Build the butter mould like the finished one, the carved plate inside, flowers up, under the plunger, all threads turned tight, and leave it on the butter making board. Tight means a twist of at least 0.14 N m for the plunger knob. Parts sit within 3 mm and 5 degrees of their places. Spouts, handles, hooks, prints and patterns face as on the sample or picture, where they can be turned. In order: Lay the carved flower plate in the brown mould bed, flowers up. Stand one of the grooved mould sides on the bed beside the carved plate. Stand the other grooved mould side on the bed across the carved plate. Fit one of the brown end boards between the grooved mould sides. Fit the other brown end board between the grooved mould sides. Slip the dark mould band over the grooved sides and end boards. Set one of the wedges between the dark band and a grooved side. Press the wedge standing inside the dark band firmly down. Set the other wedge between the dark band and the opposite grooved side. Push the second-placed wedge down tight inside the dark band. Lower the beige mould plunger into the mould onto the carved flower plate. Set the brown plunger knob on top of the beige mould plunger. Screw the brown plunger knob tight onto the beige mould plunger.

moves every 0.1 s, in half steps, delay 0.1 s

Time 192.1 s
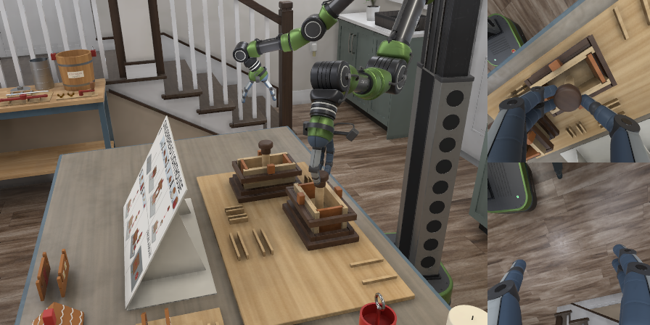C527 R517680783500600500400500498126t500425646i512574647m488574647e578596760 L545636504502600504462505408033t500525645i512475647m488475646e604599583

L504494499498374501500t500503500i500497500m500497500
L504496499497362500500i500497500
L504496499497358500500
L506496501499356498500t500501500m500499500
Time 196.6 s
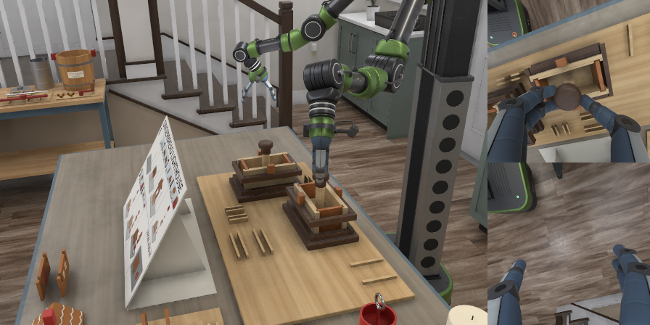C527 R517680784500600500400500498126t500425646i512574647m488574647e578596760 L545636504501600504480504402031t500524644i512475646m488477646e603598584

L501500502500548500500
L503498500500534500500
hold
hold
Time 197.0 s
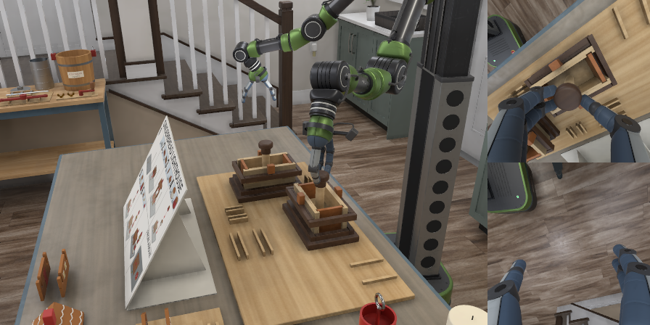C527 R517680784500600500400500498126t500425646i512574647m488574647e578596760 L545636504502600503455504411031t500524644i512475646m488477646e604599584

hold
Lt500487496i500514496m500511497
Lt500488496m500510497
Lt500491498i500510498m500507498
L501496502501486502500t500497499i500503499m500503499
L503494500501466502500t500501500i500499500m500499500
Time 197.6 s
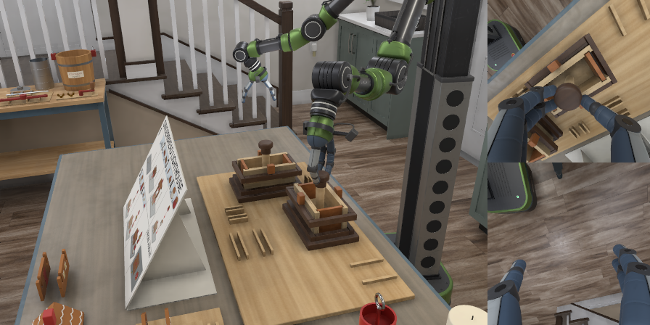C527 R517680784500600500400500498126t500425646i512574647m488574647e578596760 L545636504502600503452504412031t500525644i512475646m488477646e605599584

L503494500501430502500t500501500i500498500m500498500
L504494499500396500500t500502500i500497500m500497500
L504496499500374500500
L503496500499362498500
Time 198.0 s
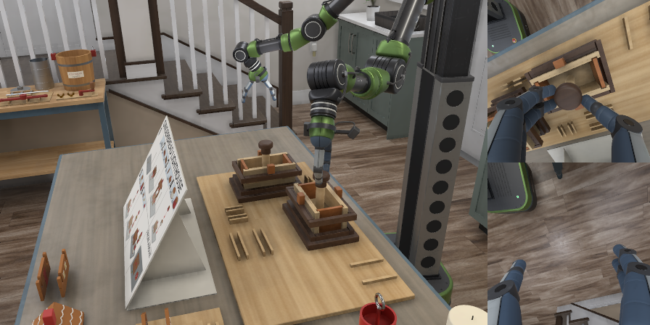C527 R517680783500600500400500498126t500425646i512574647m488574647e578596760 L545636504500600505481505402036t500527644i512472646m488475646e603598583

L504496499499358498500
L506496501499356498500
L506496501499356498500
L507496502499356498500
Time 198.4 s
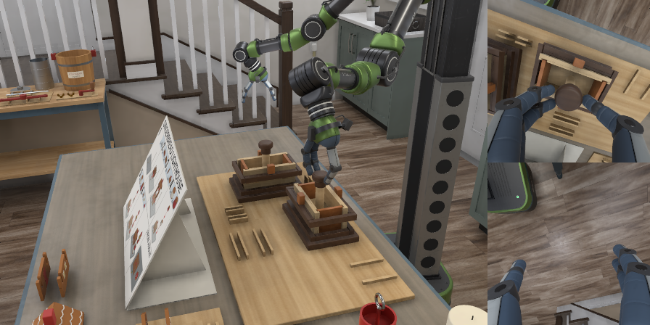C527 R517680783500600500400500498126t500425646i512574647m488574647e578596760 L545636504497600505554506416039t500528645i512471646m488473646e596591580

L507494502499356498500
L508494504500364497500
L508494504499400496500
hold
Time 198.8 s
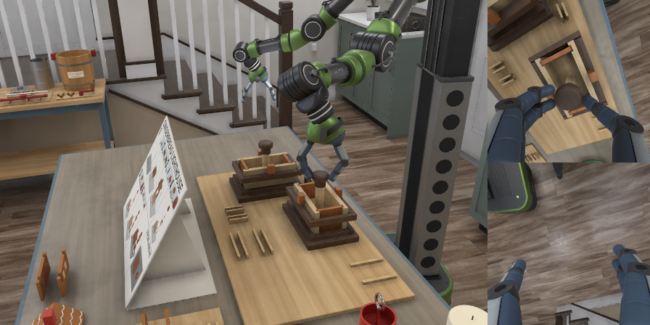C527 R517680783500600500400500498126t500425646i512574647m488574647e578596760 L545636504494600501597506478039t500528645i512471646m488473646e589577572

Lm500498500
L504496505500492500500t500501500
Lt500502501
Lm500498501
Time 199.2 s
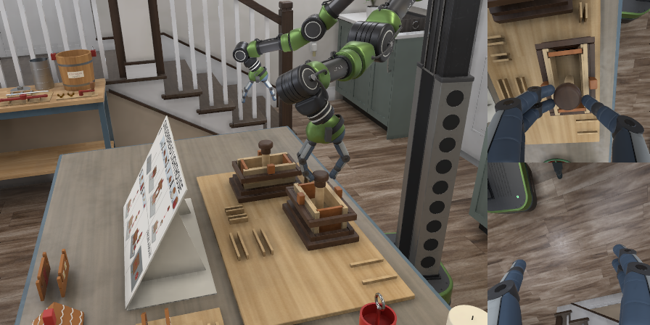C527 R517680783500600500400500498126t500425646i512574647m488574647e578596760 L546636504496600500600504503039t500528645i512471646m488472646e588571569

Lt500497501i500504500m500503501
Li500505500m500504500
L504498502500506500500t500495500m500505500
L504500502500518500500t500499500i500501500m500501500
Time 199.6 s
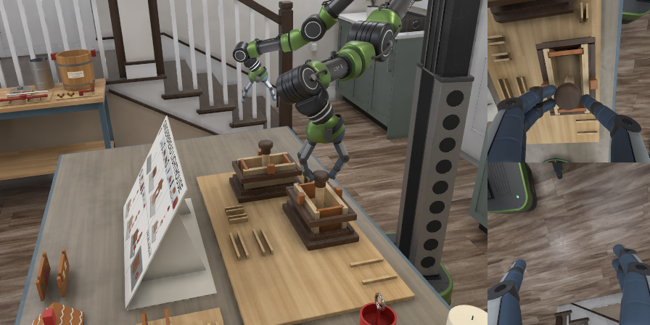C527 R517680783500600500400500498126t500425646i512574647m488574647e578596760 L546636504496600500600504503036t500527646i512474647m488474647e588571568

L505500503500532500500t500493498i500506499m500505499
L504502505500542500500t500487495i500511497m500510497
L503504503500548500500t500484494i500513496m500512496
L503502503500550500500t500486495i500514496
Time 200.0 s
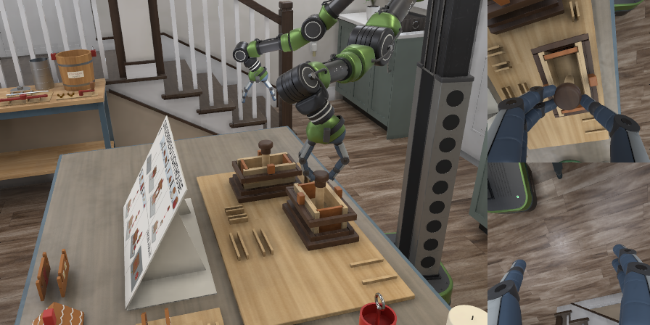C527 R517680783500600500400500498126t500425646i512574647m488574647e578596760 L546636504496600501599504486031t500524645i512474646m488477646e588574570

L503502503500552500500t500485495i500515496m500512497
L503500503500552500500t500483494i500516495m500513496
L503500503500552500500i500517495
L503502503497552500500
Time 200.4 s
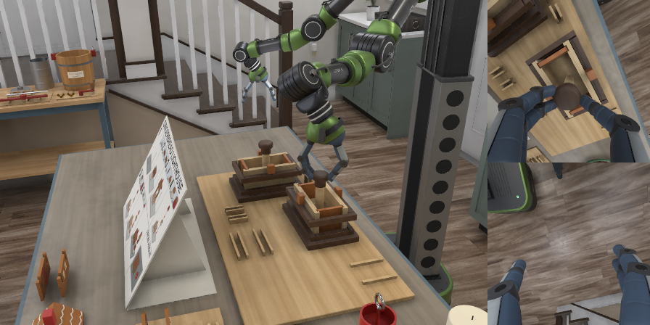C527 R517680783500600500400500498126t500425646i512574647m488574647e578596760 L546636504496600502591505460030t500523644i512474646m488477646e590580573

L503500503497550500500
L503502503499542498500
L504502502500532500500
L503498503500500500500
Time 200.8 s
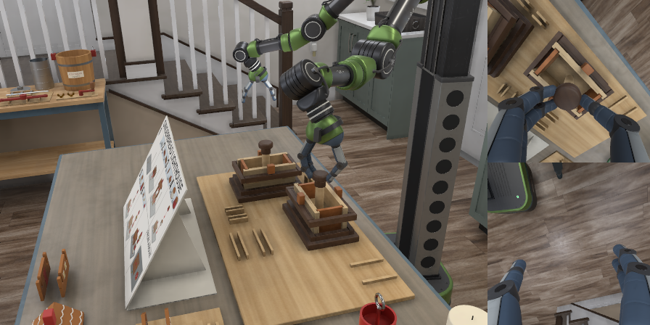C527 R517680783500600500400500498126t500425646i512574647m488574647e578596760 L545636504497600503579504438030t500523644i512474646m488477646e592585577

hold
hold
hold
hold
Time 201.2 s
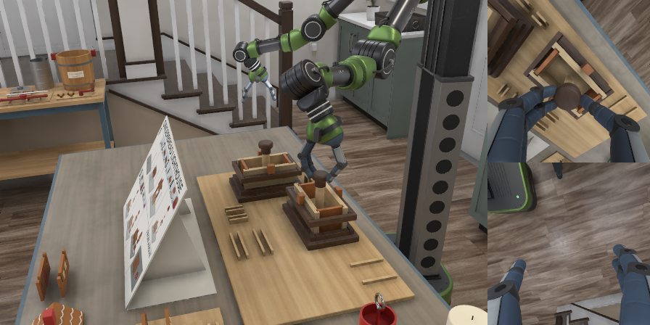C527 R517680783500600500400500498126t500425646i512574647m488574647e578596760 L545636504496600503580504440030t500523644i512475646m488477646e592585577

Lt500484494i500516495
Lt500489497i500512497m500508498
L504498502500504500500
L503500500500518500500
L503500500500534500500
L501502502499544498500
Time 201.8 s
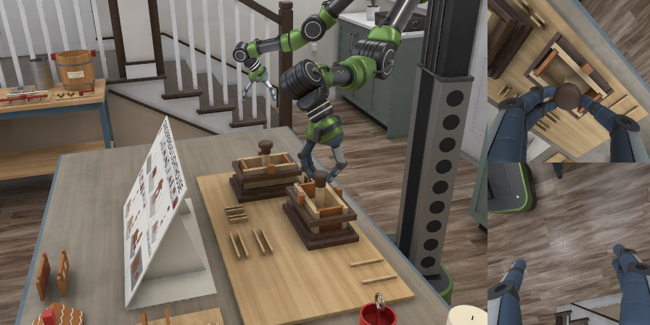C527 R517680783500600500400500498126t500425646i512574647m488574647e578596760 L545636504497600503577504436031t500524645i512474646m488477646e592585577

L501504502499548498500t500486496i500515496m500510497
L503504503500542500500t500484495i500516495m500510497
L503504503500532500500t500484494i500517494
L504504502500524500500i500517495m500508498
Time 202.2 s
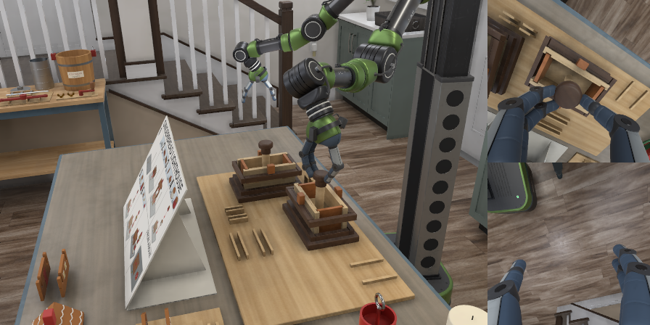C527 R517680784500600500400500498126t500425646i512574647m488574647e578596760 L545636503498600503561504420029t500523644i512474646m488480645e594589579

L504504502500522500500t500485495
L501498502500496500500
hold
hold
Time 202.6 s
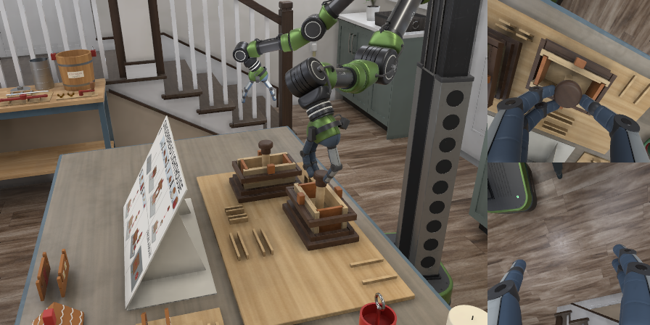C527 R517680784500600500400500498126t500425646i512574647m488574647e578596760 L545636503498600503556504417029t500523644i512474646m488480645e595590580

hold
L504498502500500500500
L505498503
L507500505500502500500
L507500505500506500500t500491498i500514496m500502499
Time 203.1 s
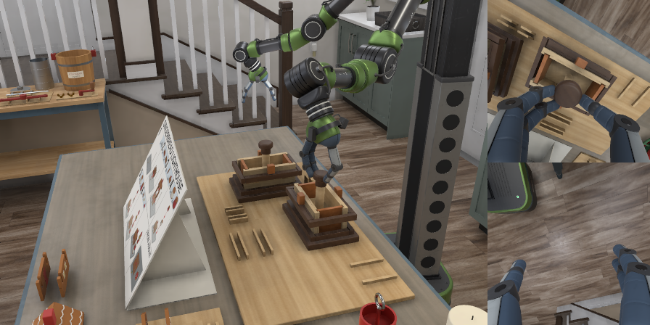C527 R517680783500600500400500498126t500425646i512574647m488574647e578596760 L545636503498600503558504419029t500523644i512474646m488480645e595589579

L507500505500520500500t500490497i500515496m500503499
L504502505500534500500t500487496i500516495m500505499
L503504503500544500500t500485495i500518494m500506498
L503506503500546500500m500505499
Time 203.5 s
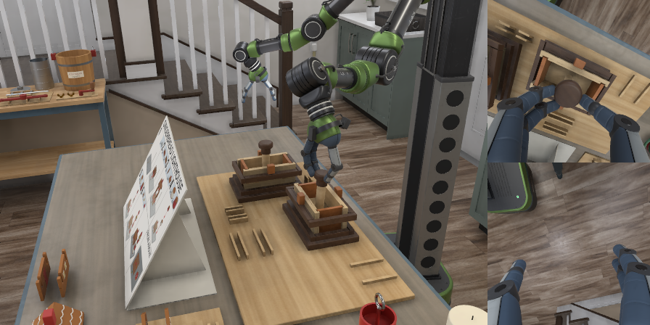C527 R517680783500600500400500498126t500425646i512574647m488574647e578596760 L545636503498600503551504414029t500523644i512474646m488481645e596591580

L503506503500540500500t500484495i500520494
L503506503500530500500t500485496
L503498500500488500500
L503498500500480500500
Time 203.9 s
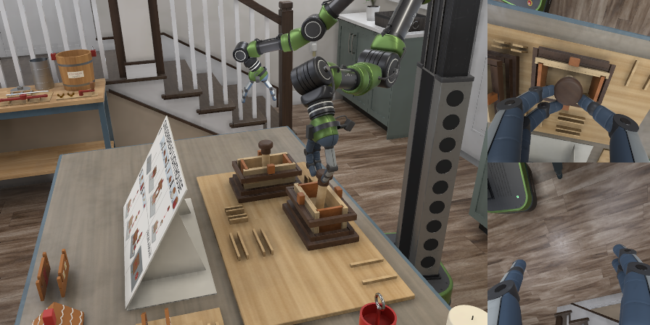C527 R517680784500600500400500498126t500425646i512574647m488574647e578596760 L545636504499600504532504405025t500521644i512473646m488485644e598594582

Lt500488496i500519494m500504498
hold
hold
L503502503500496500500t500494498i500510498m500500501
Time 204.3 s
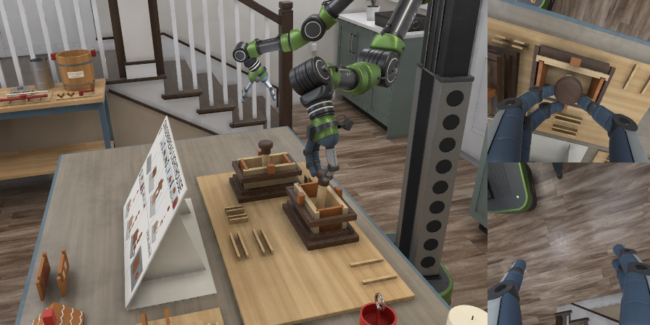C527 R517680783500600500400500498126t500425646i512574647m488574647e578596760 L545636503499600504539504408023t500520644i512473646m488488643e597593581

L503502503500494500500t500499500i500500501m500498501
L503504503500490500500t500501500i500498500m500497501
L503504503500486500500t500503500i500497500m500496501
L503502503498482501500t500504500i500497499m500495500
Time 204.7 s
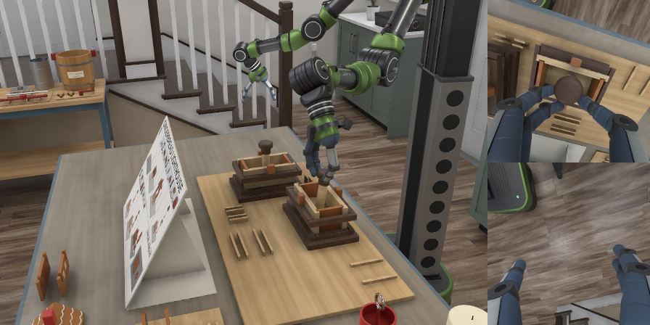C527 R517680784500600500400500498126t500425646i512574647m488574647e578596760 L545636503499600504542504409025t500522644i512472647m488487643e597592581

L503498503498474501500t500508500i500493500m500487501
L503496503500452500500t500510501i500495500m500487502
L503496503501428502500i500499500m500489502
L505498503500408500500t500504501m500493502
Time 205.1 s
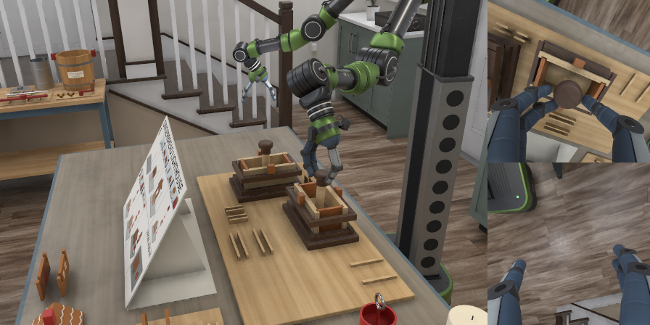C527 R517680783500600500400500498126t500425646i512574647m488574647e578596760 L545636504498600503554504416042t500530645i512466646m488475645e595591580

L505496503500396500500t500501500i500502500
L505496503500392500500
L507496502500388500500
L507496502500388500500m500499500
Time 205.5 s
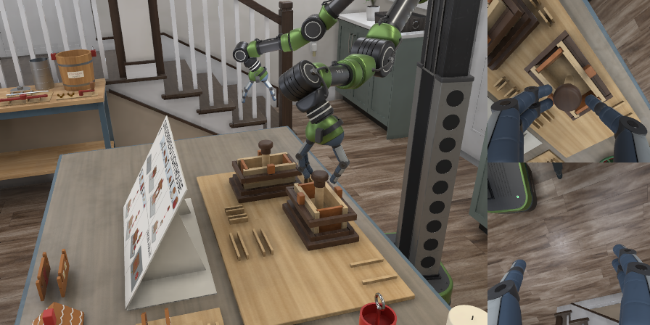C527 R517680783500600500400500498126t500425646i512574647m488574647e578596760 L545637504496600502589505455048t500533645i512468646m488469647e591582575

L505496503500394497500
L507494505500422497500
L507494505
L507496505500480500500
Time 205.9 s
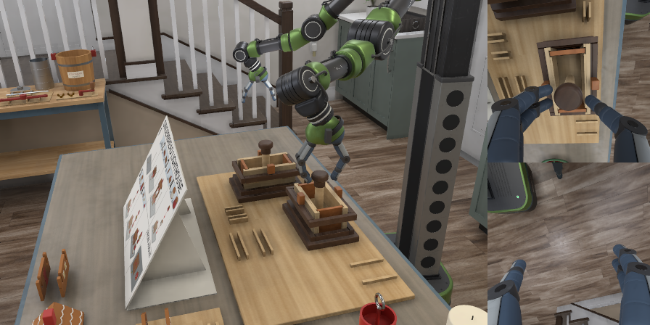C527 R517680783500600500400500498126t500425646i512574647m488574647e578596760 L545637504496600499599504510048t500533645i512468646m488468647e587568567

hold
hold
L504496505
hold
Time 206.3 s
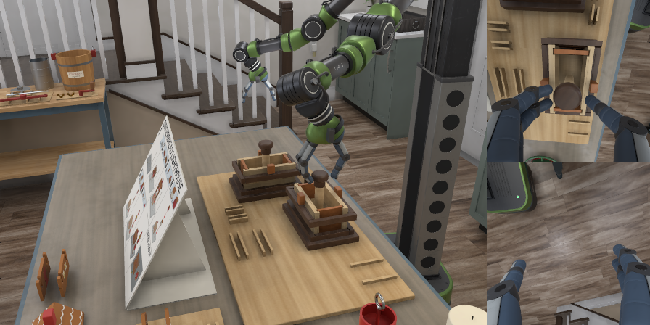C527 R517680783500600500400500498126t500425646i512574647m488574647e578596760 L546637504496600499598504519048t500533645i512468646m488468647e587566566

hold
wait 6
Lt500492501i500508501m500509500
Lt500497500i500502500m500503500
Lt500487497i500510498m500510498
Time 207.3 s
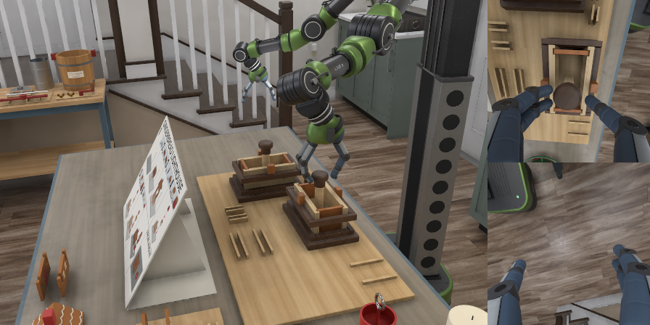C527 R517680783500600500400500498126t500425646i512574647m488574647e578596760 L546636504496600499598504519045t500532645i512469646m488470647e587566566

Lt500495500i500505500m500505500
Lt500500501i500500501
Lt500492498i500508499m500506499
Lt500480492i500516495m500514495
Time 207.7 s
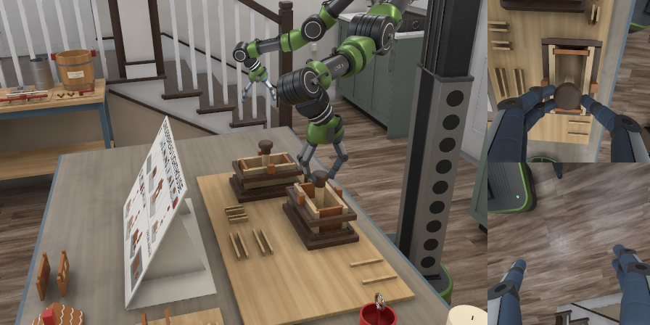C527 R517680783500600500400500498126t500425646i512574647m488574647e578596760 L546636504496600499598504519035t500526645i512473647m488476647e587566566

Lt500481493m500513495
Lt500483494i500516495m500513496
L502496506500508500500t500484495
L504498507500516500500i500515496
L504498507500522500500
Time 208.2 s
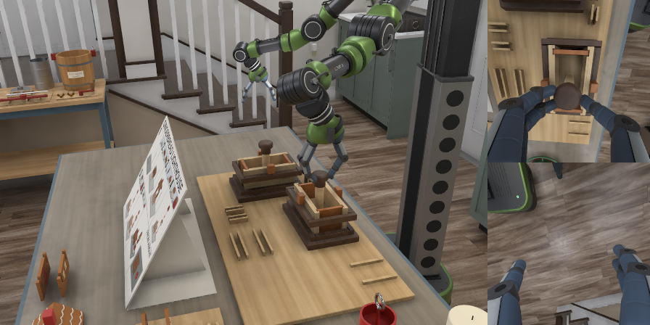C527 R517680783500600500400500498126t500425646i512574647m488574647e578596760 L546636504496600499598504517031t500524644i512474646m488477646e587566566

L504500507500524500500t500482494i500517495m500514496
L504500507500526500500t500480493i500519494m500515495
L504500507499526498500t500478491i500521493m500516494
Lt500479492m500515495
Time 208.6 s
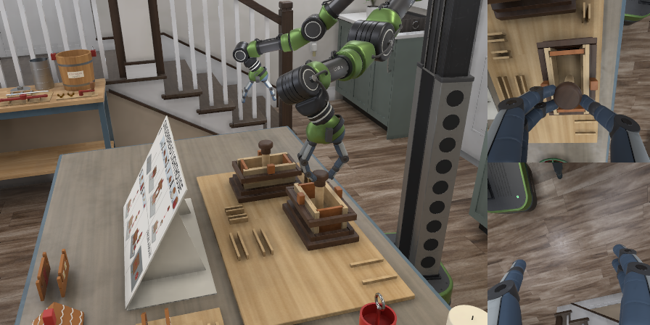C527 R517680783500600500400500498126t500425646i512574647m488574647e578596760 L546636504496600500600504505030t500523644i512474647m488479646e588570568

L502502506502512499500
L503498503500498500500t500480493i500521493m500514496
hold
L504498505
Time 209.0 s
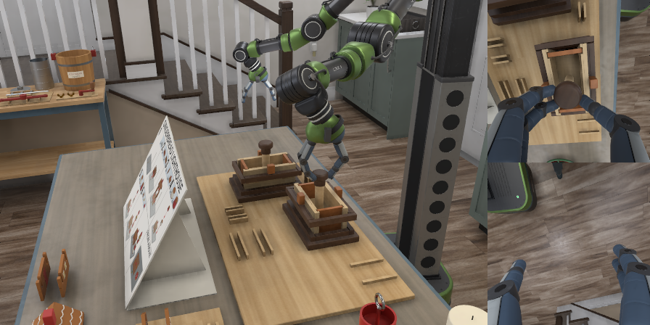C527 R517680783500600500400500498126t500425646i512574647m488574647e578596760 L546636504496600500600504501029t500523644i512474647m488479646e588572569

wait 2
L504496505t500487496i500514496m500509497
Lt500497499i500503499m500502499
L504494505t500501500i500499500m500499500
L503494503t500502500i500498500m500498500
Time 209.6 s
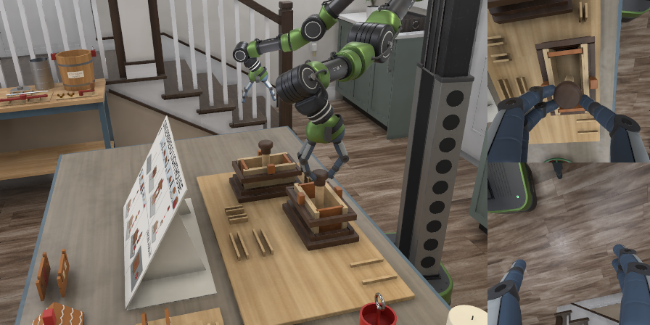C527 R517680783500600500400500498126t500425646i512574647m488574647e578596760 L546636504496600499600504502031t500524644i512472647m488478646e588572569

L496492495495502504500t500503500i500497500m500497500
L491490486492506506500t500505500i500495500m500493500
L486480480489508509500t500516501i500488500m500483500
L486472477489510509500t500522501i500481500m500477500
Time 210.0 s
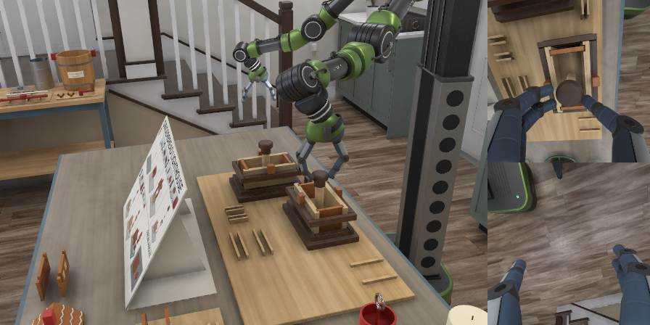C527 R517680783500600500400500498126t500425646i512574647m488574647e578596760 L545635503494600497600506500041t500529644i512468647m488473646e588572569

L489464481491514508500t500520501i500483500m500480500
L494460487493520504500
L501456494494528499500m500494500
L504452502496536495500
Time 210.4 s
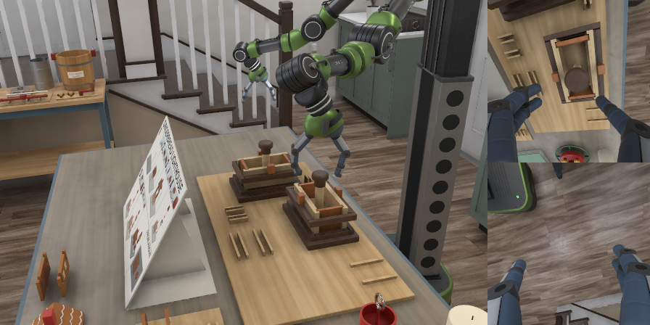C527 R517680783500600500400500498126t500425646i512574647m488574647e578596760 L543630499490599493599509491082t500550646i512450647m488451646e588573569

L509450508496542493500
L513450515498546491500
L518452522501548489500
L519452526501548489500
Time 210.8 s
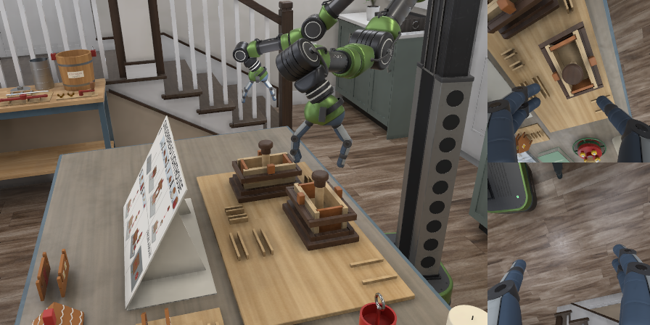C527 R517680783500600500400500498126t500425646i512574647m488574647e578596760 L543623500492600494595505469084t500551646i512450647m488450646e589577572

L524452529501546489500
L524454532502542490500
L524464535505528491500
L521476535509514492500
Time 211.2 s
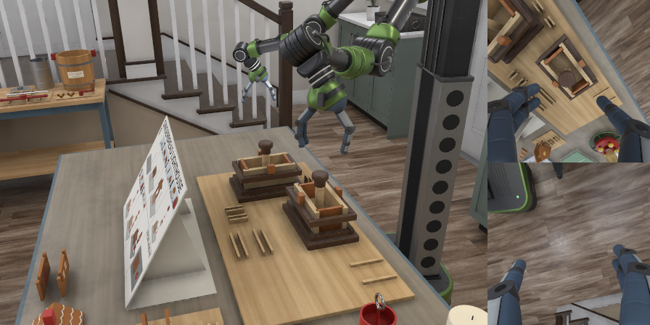C527 R517680783500600500400500498126t500425646i512574647m488574647e578596760 L547616504497600496584501446084t500551646i512450647m488450646e591583576

L515486527
hold
hold
L504498505
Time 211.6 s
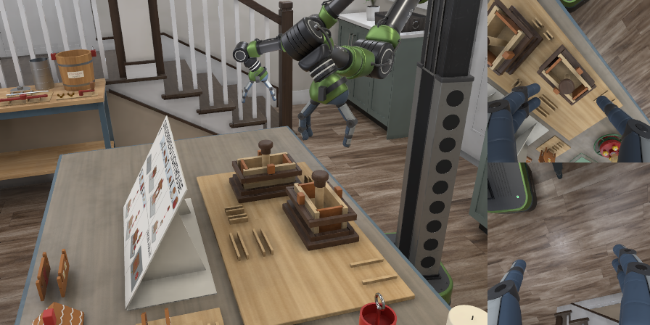C527 R517680783500600500400500498126t500425646i512574647m488574647e578596760 L549614508500600500582500443084t500551646i512450647m488450646e591585577

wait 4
L503498500
hold
hold
L503498500
